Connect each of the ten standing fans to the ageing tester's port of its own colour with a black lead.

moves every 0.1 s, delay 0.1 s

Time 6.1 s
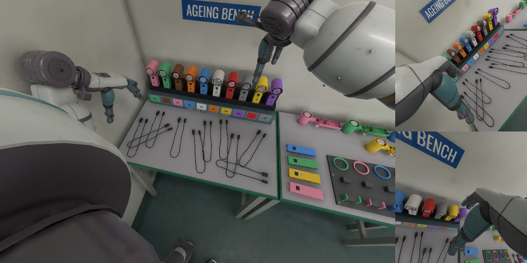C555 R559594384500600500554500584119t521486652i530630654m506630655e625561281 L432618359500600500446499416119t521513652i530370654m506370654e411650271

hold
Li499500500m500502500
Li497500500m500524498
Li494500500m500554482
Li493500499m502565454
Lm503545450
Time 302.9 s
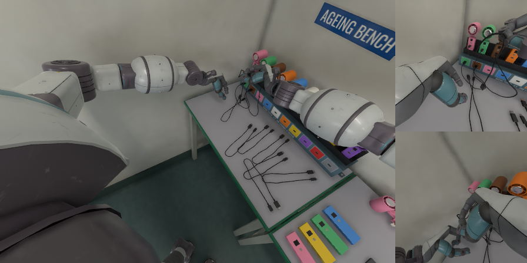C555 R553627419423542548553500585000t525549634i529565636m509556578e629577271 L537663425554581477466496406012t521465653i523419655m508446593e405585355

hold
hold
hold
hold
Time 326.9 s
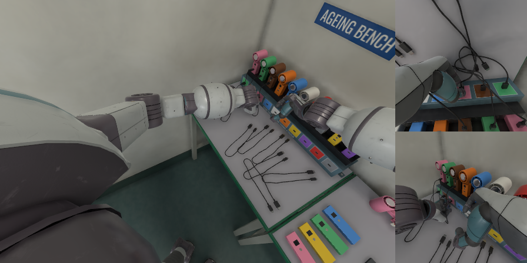C555 R589652384458587526553500585032t523522637i524595639m509554593e647564250 L584674428559519578499403524000t522451652i524429654m509444579e455612350

Lt499500500i500499500
Lt500500499
L500500500t500500499
Li500499499
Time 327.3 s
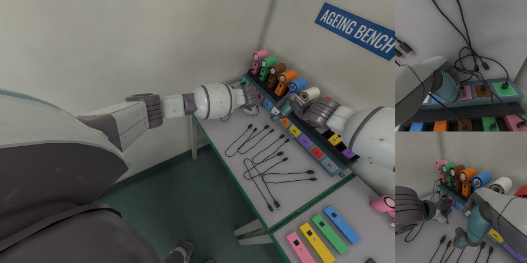C555 R589652384458587526553500585032t523522637i524595639m509554593e647564250 L584674428559519578499403524000t521454653i524427654m509444579e455612350

Lt500501500i499497500
Lt500508500i498492500m500501503
Lt500511500i499492500m500500505
Lt500508501i499495501m500503507
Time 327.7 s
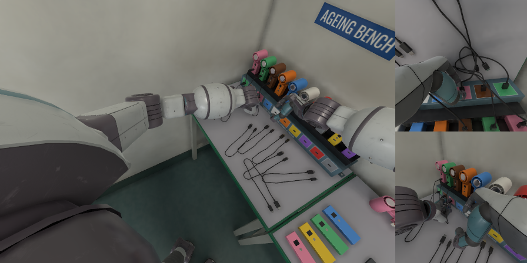C555 R589651384458587526553500585032t523522637i524595639m509554593e647564250 L584674428559519578499403524008t521461652i523421654m509445581e455612350

Rt501502496i501498497 L499499499i500499501m500501508
Rt500505496i501495496 L495495491m500499505
Rt500508498i501492498 L489488481m499498504
Rt500510500i501490500 L481479474m500500503e469502498
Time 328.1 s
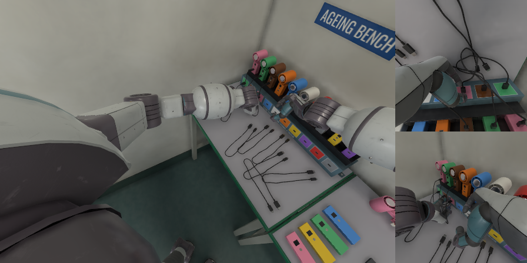C556 R589652384458587526553500585025t524527633i525590635m509554593e646564250 L582672424559519578500403524012t521465653i523419655m509445589e451612349

Ri501490500 L475468471m500500503
Ri501494500 L469459472m500500502
Rt500505500i501495500 L465451476m500500502
Rt500500499i500499500 L460451478498497498500
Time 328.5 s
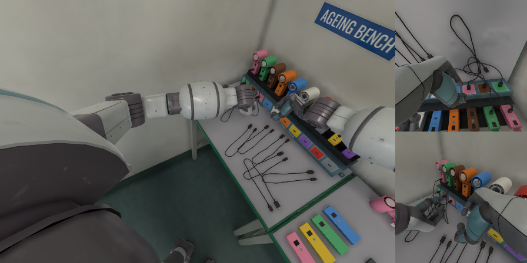C555 R589651384458587526553500585011t524535634i526580636m509554593e647564250 L571656413559519578499403524012t521465653i523419655m509446592e434609350

Rt500498499i500496499m500500499 L456455476495493496500
Rt500498500i500498500m499500500 L452464473489485491500
Rt500503500m500500501 L449472472485478487500
Rt500504500m500500501 L448482472481473484500e461505480
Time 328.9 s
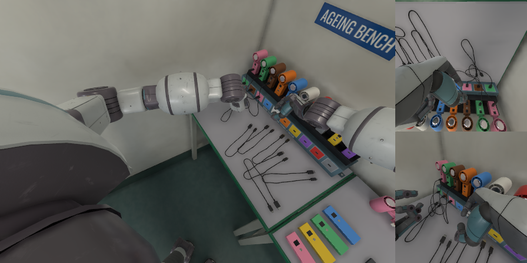C555 R589651384458587526553500585010t524535633i526577636m508554593e647564250 L551641403546524585483408535012t521465653i523419655m509446593e416605348

Rt500505500 L449485473480471483500
Rt500501499i500497499m500500499 L451487474480470483500
Rt500504498i501493497m500500496 L450488475480470483500
Rt500501500i500501500m500501500 L450489476479470483500
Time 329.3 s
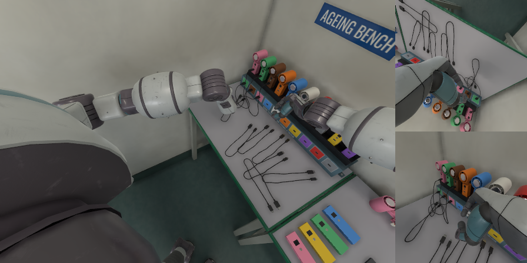C555 R589652384458587526553500585005t524539632i527574634m509554592e647564250 L530636392518541589447428544012t521465653i523419655m509446593e401606339

Rm500500501 L450488476479470483500
Ri499504501m500500502 L450488477479470483500
L451489478480472484500e456486475
L457491482483476486500e460484477
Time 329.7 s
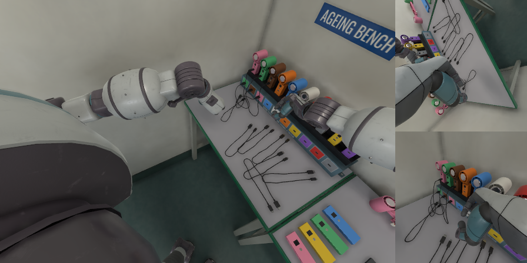C555 R589651384458587526553500585006t524540633i526577635m509554593e647564250 L509632382496564577417456533012t521465653i523419655m509446593e383601330

L466493485486480489500e466483481
L476494490490485492500
L484496494493490495500
L491500497
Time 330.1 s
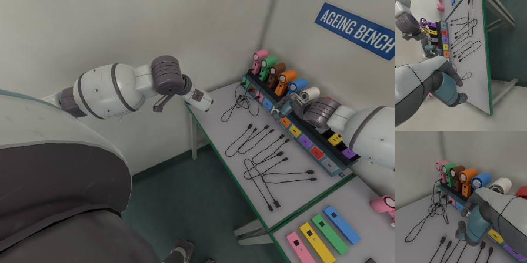C555 R589651384458587526553500585006t524540633i526577635m509554593e647564250 L497630377490576565406471519012t521465653i523419655m509446593e372595324

L497500499499498499500
hold
hold
hold
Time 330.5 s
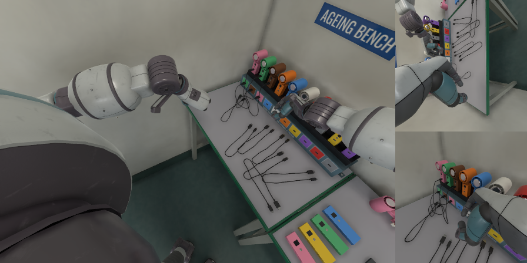C555 R589651384458587526553500585006t524540633i526577635m509554593e647564250 L496630376489576564406472517012t521465653i523419655m509446593e371594323

Re500487506
Re499474512
Re498468516
Re496469516
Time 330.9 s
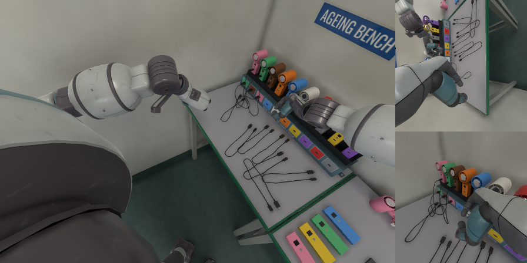C555 R589651384458587527553499585006t524540633i526577635m509554593e646556254 L497630376489576564406472517012t521465653i523419655m509446593e371595323

Re495470516
Re493470517
R500500500e492471517
Re492473517
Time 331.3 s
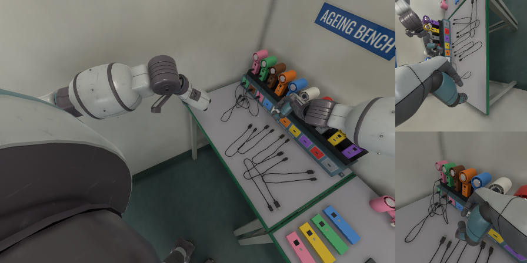C555 R589652384458587527553500585006t524540633i526577635m509554593e644545260 L497630376489576564406472517012t521465653i523419655m509446593e371595323

hold
hold
hold
hold
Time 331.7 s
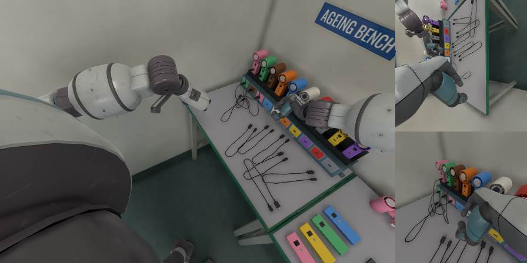C556 R589651384458587526553500585006t524540633i526577635m509554593e643541262 L496630376489576564406472517012t521465653i523419655m509446593e371594323

hold
R494500503501494498500t500499500i500501500e496496506 L503503505496496498500
R488501507502487496500t500496500i500504500e492494512 L506506511492492496500
R481501512503480494500 L510509518487487493500
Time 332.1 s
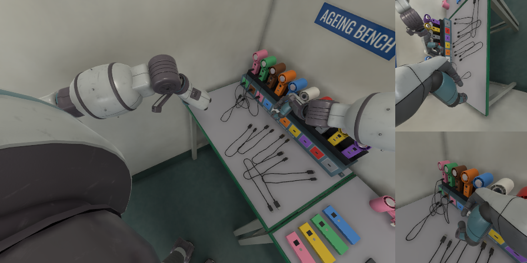C555 R587651385458587524545497589008t524538633i526579635m509554593e641539265 L498631378488580559404475514012t521465653i523419655m509446593e374597324

R477504514504474492500 L512513522484484491500
R471503516505469490500 L514515526481481489500
R469503517505467489500 L515516528480479487500
R467504518505466489500 L515515530479478487500
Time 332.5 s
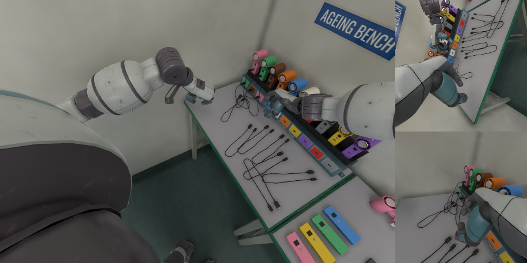C555 R576653390462592513505488599011t524536633i526581635m509554593e633537275 L503637387489594533401491493012t521465653i523419655m509446593e383608325

R467506518506465489500 L515517529479478487500
R466508518506465489500 L515517530479479487500
R467509517505465489500e465512532 L514518529479479487500
R466509518505465489500e466521529 L513517529479478487500
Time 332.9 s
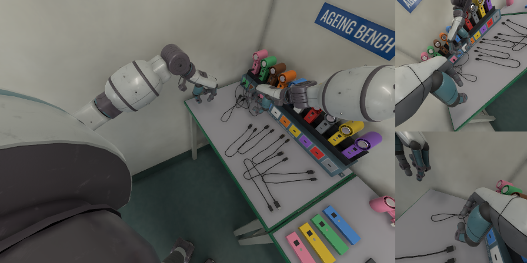C555 R563656397473596505455483588011t524536633i526581635m509554593e620539289 L510645397501600501407501464012t521465653i523419655m509446593e396618325

R466513517505465489500e466532525 L512518526480479488500
R466520515505466490500e465542523 L511517522483482490500
R469522515506468490500e461546521 L509513519487485491500
R475528512505474492500e459544518 L506509514491489494500
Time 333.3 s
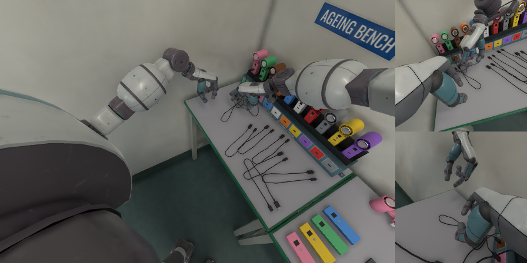C556 R550663403486599502417487555012t524536633i526581635m509554593e605554298 L515651406519596478420502441012t521465653i523419655m509446593e406625325

R481530509503480494500e462541514 L504506508495493496500
R489526505502489496500e474534507 L502503504498497498500
R495520502501495498500e486526501
R500508501e495511499
